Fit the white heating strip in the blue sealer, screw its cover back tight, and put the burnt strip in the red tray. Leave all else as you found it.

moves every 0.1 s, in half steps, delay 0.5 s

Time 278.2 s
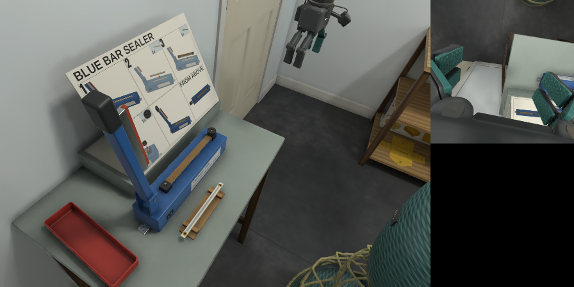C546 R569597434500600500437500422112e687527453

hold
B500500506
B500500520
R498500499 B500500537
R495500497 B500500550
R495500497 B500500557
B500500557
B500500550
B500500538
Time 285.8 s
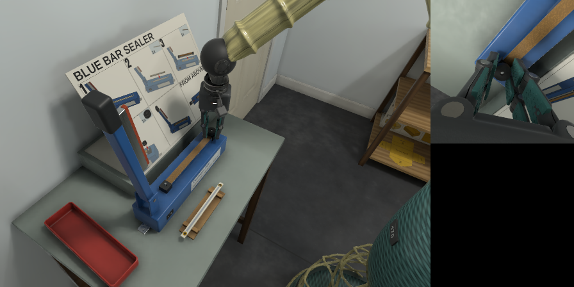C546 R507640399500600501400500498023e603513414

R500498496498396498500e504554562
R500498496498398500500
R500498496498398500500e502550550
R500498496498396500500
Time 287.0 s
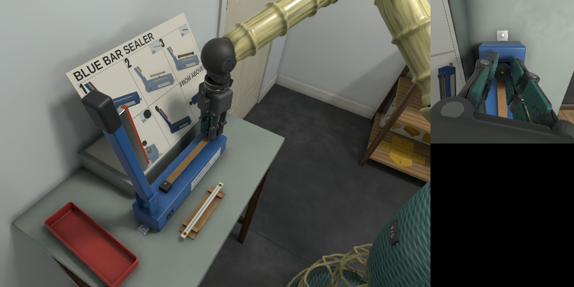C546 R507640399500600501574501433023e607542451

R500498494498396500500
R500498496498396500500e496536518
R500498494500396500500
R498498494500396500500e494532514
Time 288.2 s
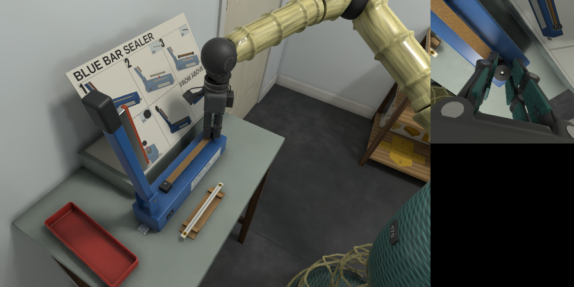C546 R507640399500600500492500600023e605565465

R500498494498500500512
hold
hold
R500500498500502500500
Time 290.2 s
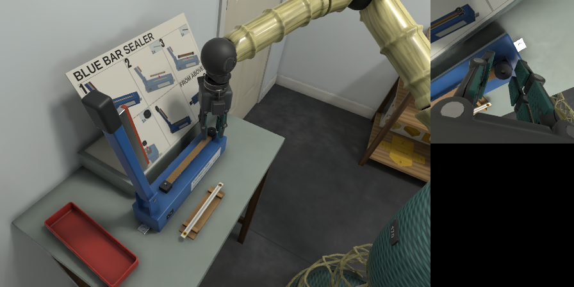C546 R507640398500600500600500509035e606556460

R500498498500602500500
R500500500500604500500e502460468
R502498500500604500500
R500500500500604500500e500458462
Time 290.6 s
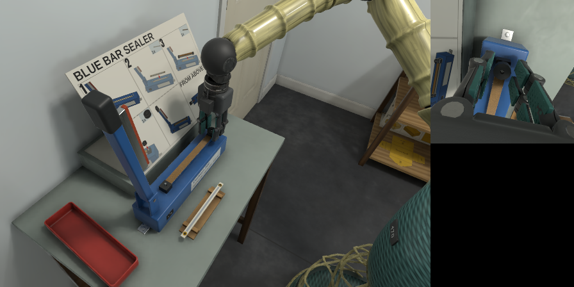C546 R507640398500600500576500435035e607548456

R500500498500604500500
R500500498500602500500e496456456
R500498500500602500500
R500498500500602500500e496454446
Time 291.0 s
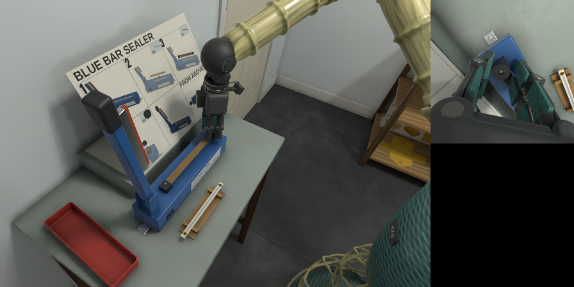C546 R507640398500600500508500400035e607539449

R500498500500604500500
R500498500500604500500e495456434
R500500500500604500500
R500500500500604500500e491460428
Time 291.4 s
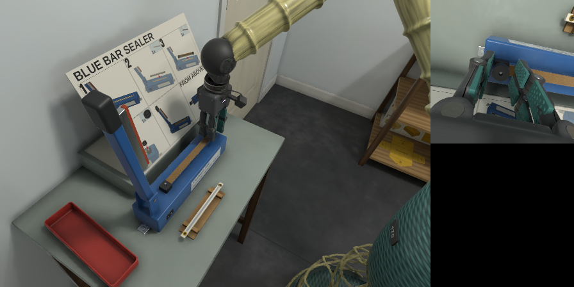C546 R507640398500600500434500425035e606529439

R500498498500602500500
R500500500500602500500e489466420
R500500500500602500500
R500500500500604500500e485472416
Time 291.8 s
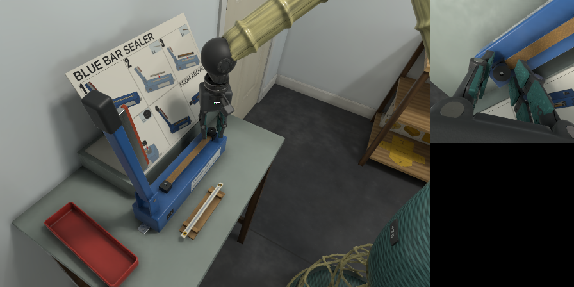C546 R507640398500600500400500495035e605519426

R500498500500586500500
R500498500500546500500
R500500500500512500500
hold
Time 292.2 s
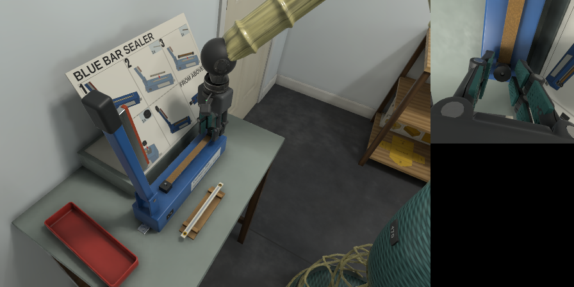C546 R507640398500600500426500568035e603511409

hold
R500498498502500500465
hold
R500500500
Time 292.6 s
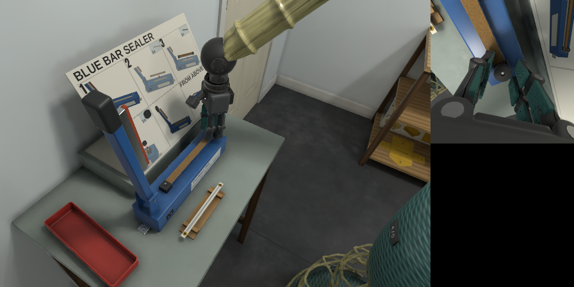C546 R507640398500600500468500595035e600506395

hold
R498500498500482500500
R500500496500442500500e510516556
R500500496498408500500
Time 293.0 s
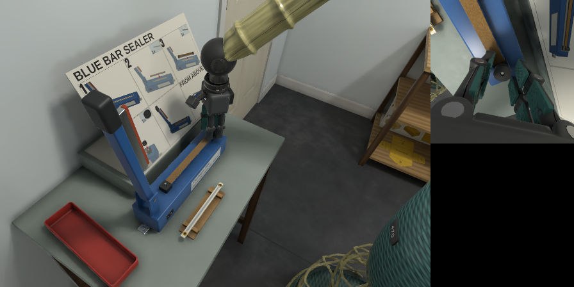C546 R507640398500600500468500595027e600506394

R500500496498396500500e515530592
R498500496498396500500
R498500496498394500500e513540590
R500500498498394500500
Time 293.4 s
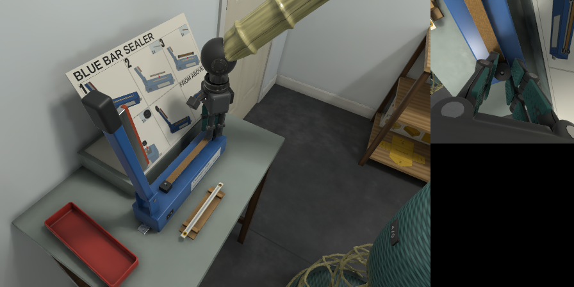C546 R507640398500600501458499591023e600506395

R500500498496396498500e509548584
R500500496498396498500e507552582
R500500496498396500500
R500500496498394500500e503552568
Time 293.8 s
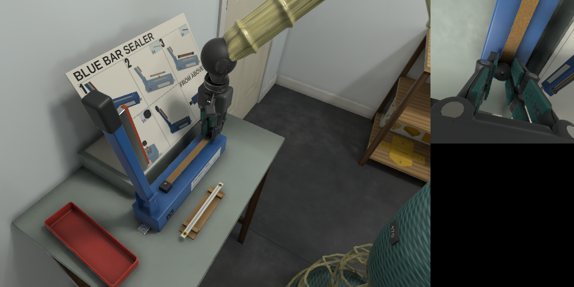C546 R507640399500600501406499535023e603512412

R500500496498396500500
R500500496498396498500e502554556
R500500496498396498500
R500500496498396500500e500550546
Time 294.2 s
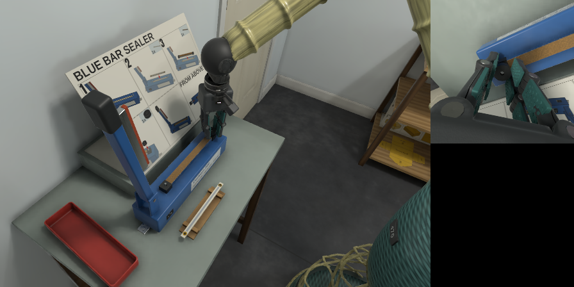C546 R507640399500600501409500458023e606521429

R500500496498396500500e500550544
R500500496498396500500
R500500496498396500500e500546536
R500500496498396500500
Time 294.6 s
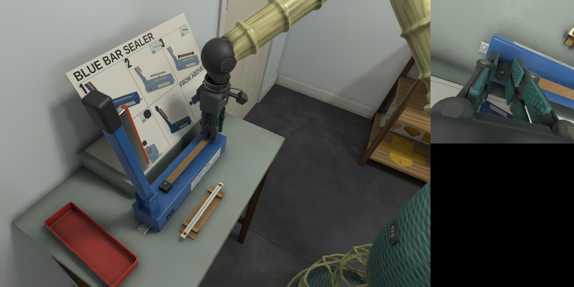C546 R507640399500600501467501406023e607532442

R500500496498394500500e498544530
R500500496498396500500
R500500496498396500500e498542526
R500500494500396500500
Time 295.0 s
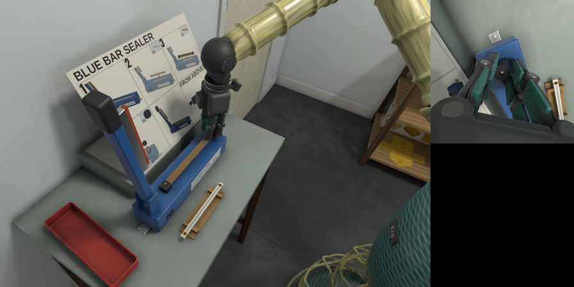C546 R507640399500600501544501410023e607541451

R500500494500396500500e496538520
R500500494498396500500
R500500496498396500500e498536518
R498500494498394500500
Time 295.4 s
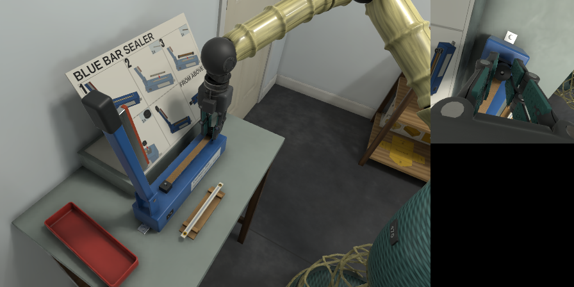C546 R507640399500600501595500469023e607550457

R498500494498396500500e496532514
R498500494498396500500
R500500494500394500500e496530512
R500500494500396500500
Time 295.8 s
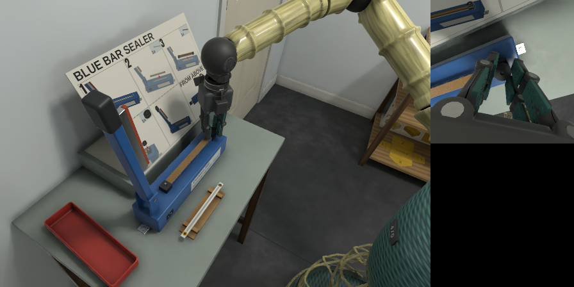C546 R507640399500600501589500546023e606558461

R500500494498398500500e496530510
R498500494498412500500
R500500494500452500500
hold
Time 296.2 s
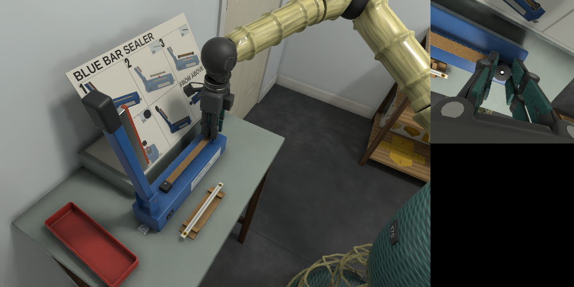C546 R507640399500600500528500596023e605564464

hold
R500500494498500500512
hold
hold
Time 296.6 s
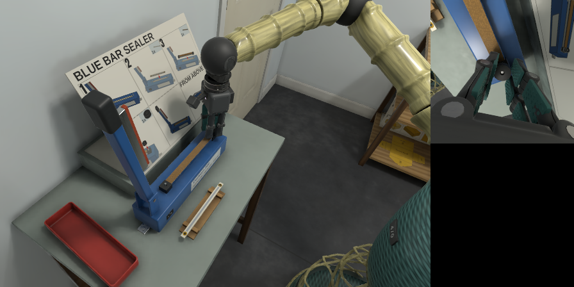C546 R507640399500600500462500593023e605570466

R500500500
R500500500500504500500
R500500500500536500500e500498500
R500498500500578500500
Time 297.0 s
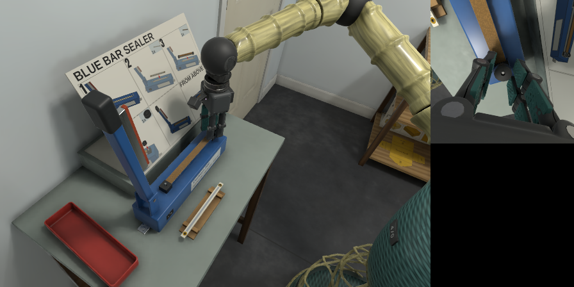C546 R507640398500600500460500591035e605570466

R500498500500600500500e502478492
R500498498500604500500
R500500498500602498500e502472488
R500498500500602498500
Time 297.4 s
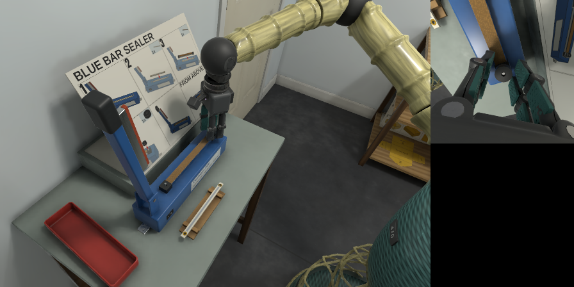C546 R507640398500600500464500593035e605570466

R500498500500602500500e502472488
R500498500500604500500
R500502500500606500500e502472486
R500500498500604500500
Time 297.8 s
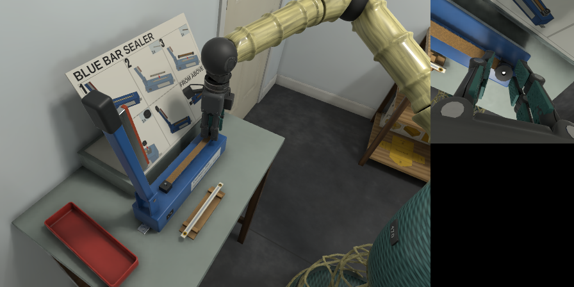C546 R507640398500600500537500593035e605566465

R500498498500604500500e502468482
R500496500500602498500
R500500500500602498500e500468480
R500500500500604500500
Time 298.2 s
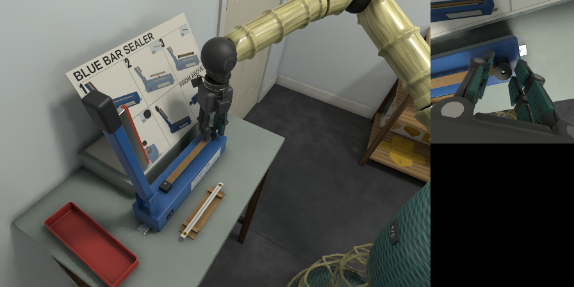C546 R507640399500600500592500539035e606559462

R500500498500604500500e502462476
R502498498500604500500
R500498500500604500500e500460470
R500498500500604498500
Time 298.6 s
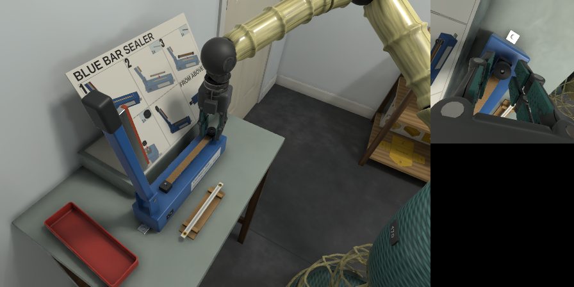C546 R507640398500600500592500461035e606552458

R500500500500602498500e498460464
R500500500500602500500
R500500500500602500500e500456458
R500498498500604500500e498456456
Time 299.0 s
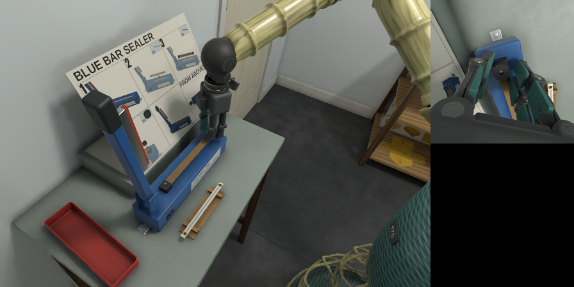C546 R507640398500600500536500407035e607543452

R500498498500602500500
R500498500500602500500e496454444
R500498500500602498500
R500500500500602498500e492458436
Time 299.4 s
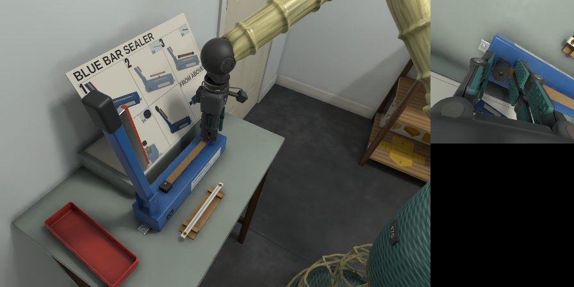C546 R507640399500600500459500409035e607534444

R500500500502604500500e493458432
R500500500502604500500
R500498500500604500500e491460422
R500498500500602500500
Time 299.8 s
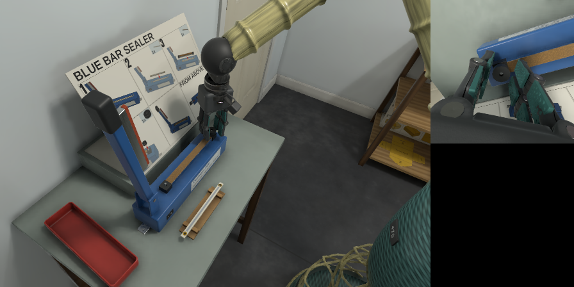C546 R507640398500600500406500465035e606524433

R500500500500602500500e487470418
R500500500500600500500
R500500500500568500500e490484444
hold
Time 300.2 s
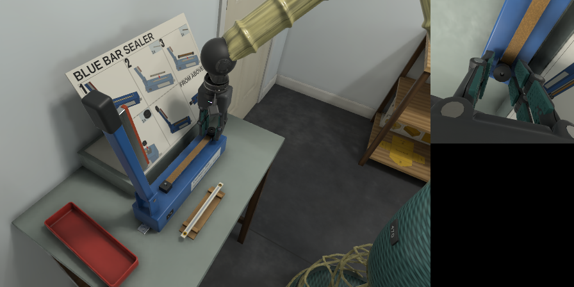C546 R507640398500600500410500543035e604514417

R500500502500504500500
R500500500
R500498498502498500465
R500498498
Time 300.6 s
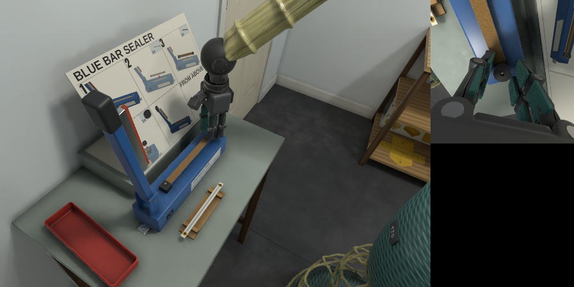C546 R507640398500600500463500593035e601508399

R500500500500500500500
hold
R500500500500496500500
R500500498500464500500e506510536
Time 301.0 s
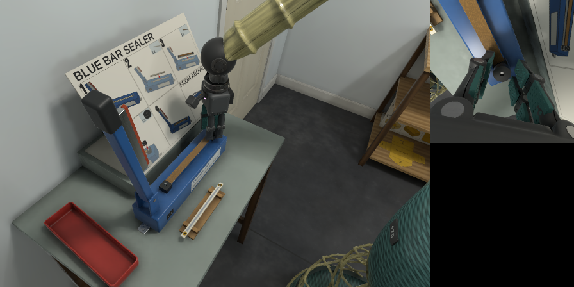C546 R507640398500600500468500595035e601507397

R500500498500422500500
R500500498500400500500e515528584
R500500498498396500500
R500500498498396500500e513538588
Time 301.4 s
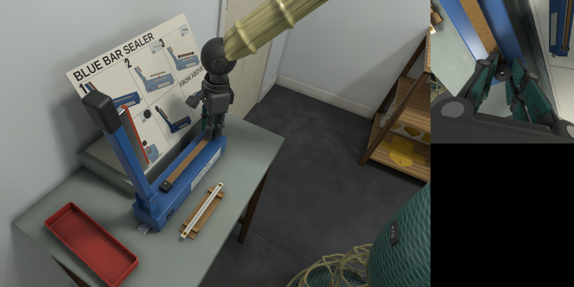C546 R507640398500600500468500595023e601507396

R500500498498398500500
R500500498498398500500e509546582
R500500498498396500500
R500500498498396500500e505552572
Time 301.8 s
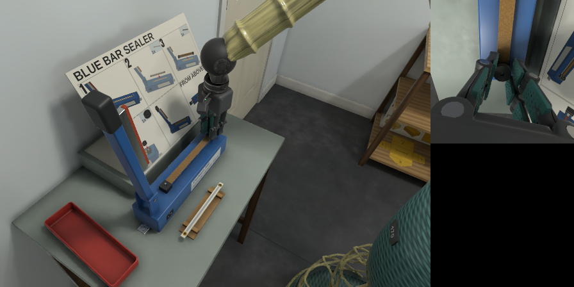C546 R507640398500600501421500561023e603510408

R498500498498396500500
R498500496498396498500e502552560
R498500496500398500500
R498500496500396500500e502550552
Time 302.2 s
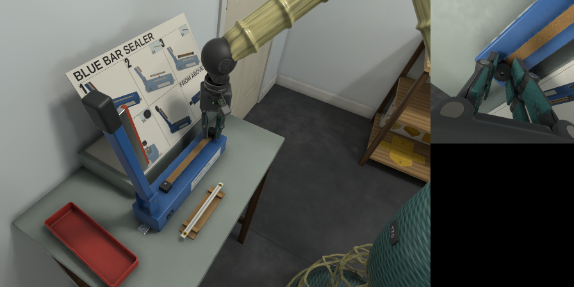C546 R507640399500600501401500486023e605518425

R498500494500396500500
R498500494498396500500e500548540
R498500494498396500500
R498500494498396500500e498546534
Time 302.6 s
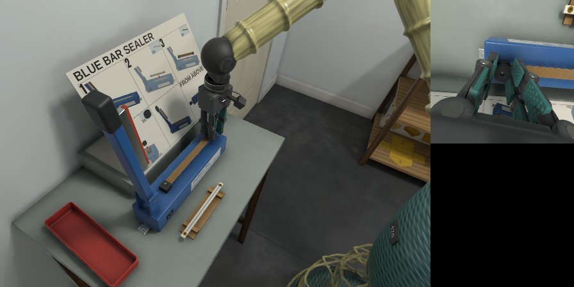C546 R507640399500600500441500419023e606529439

R498500494498396500500
R498500494498398500500e498542530
R498500492498396500500
R498500492498394500500e498540526
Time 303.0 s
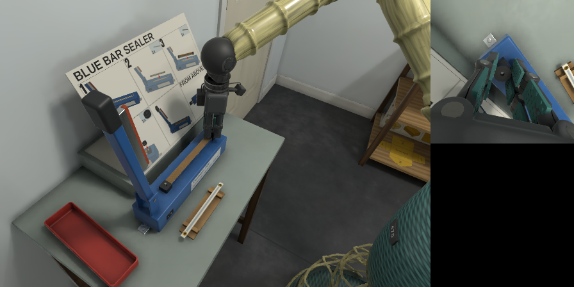C546 R507640399500600501516501401023e607539449

R498500492498396500500e498542524
R500500492498396500500e498538522
R500500492498398500500e498534518
R500500492498396500500e496534516
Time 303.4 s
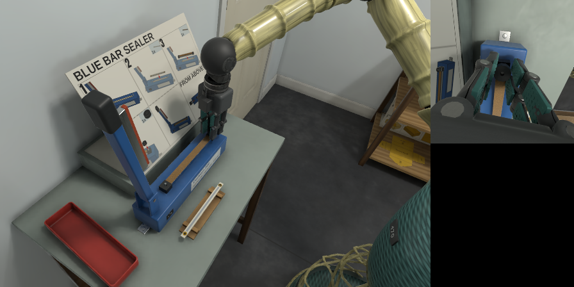C546 R507640399500600501582500443023e606548456

R500500494498396500500e498534516
R500500494498398500500
R500500494498396500500e496530512
R500500494500396500500
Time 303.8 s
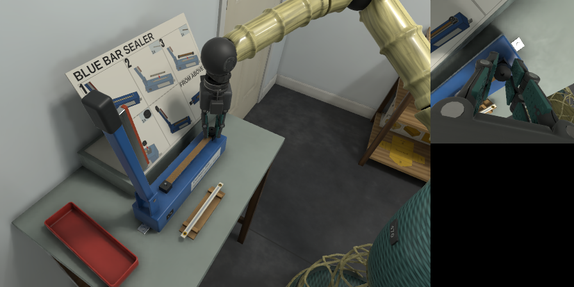C546 R507640399500600501598500519023e606556460

R500500494500396500500e496530512
R500500494500396500500
R500500494500400500500e496524508
R500500494500432500500
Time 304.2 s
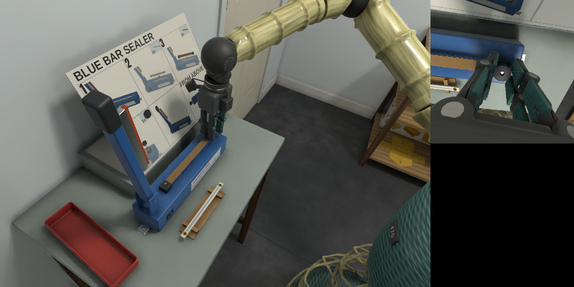C546 R507640399500600501556500583023e606563464

R500500496500472500500
hold
hold
R500500496500500500511
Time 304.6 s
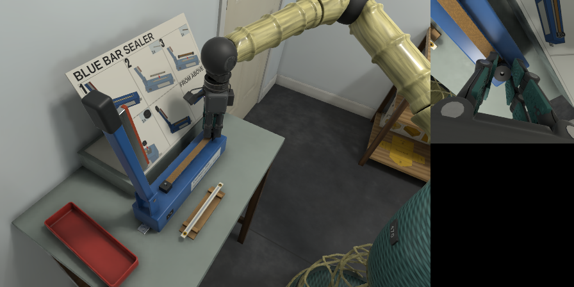C546 R507640399500600500481500598023e605569466

hold
hold
hold
R500500498500518500500
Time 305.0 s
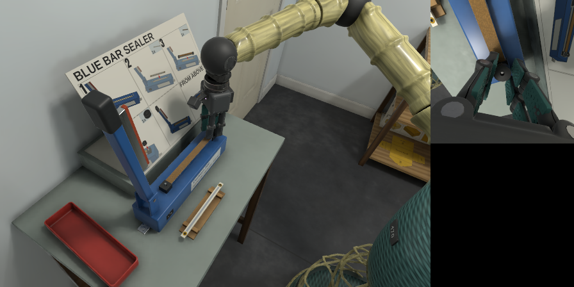C546 R507640399500600500460500592023e605571467

R500500498500558500500e500490496
R500500498500590500500
R502500500500602500500e504478492
R500498500500604500500
